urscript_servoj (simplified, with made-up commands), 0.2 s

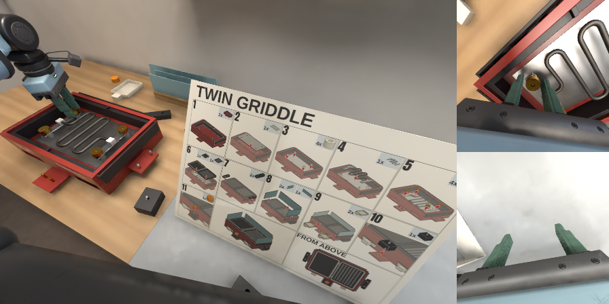R joints 138 106 -92 134 97 -105 -136, 282 -462 114, 1 0 -100, -26 -97 0, 80. L joints 128 59 -101 57 96 -89 111, 571 566 77, 1 -1 -100, -91 -41 -1, 33. Torso joints 380. Base. Head 10 50. Camera 200 14 427, 63 11 -77, 17 -98 0
right: servoj([2.4096, 1.8569, -1.6132, 2.3445, 1.6971, -1.8277, -2.3756])
right: rq_move(69)
left: servoj([2.2299, 1.0341, -1.7650, 0.9948, 1.6760, -1.5493, 1.9408])
left: rq_move(178)
set_torso([0.380])
set_base([0.000, 0.000, 0.0000])
set_head([0.1749, 0.8756])

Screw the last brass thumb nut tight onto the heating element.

left: servoj([2.2292, 1.0371, -1.7610, 0.9971, 1.6755, -1.5476, 2.4204])
set_base([0.000, 0.000, 0.0002])
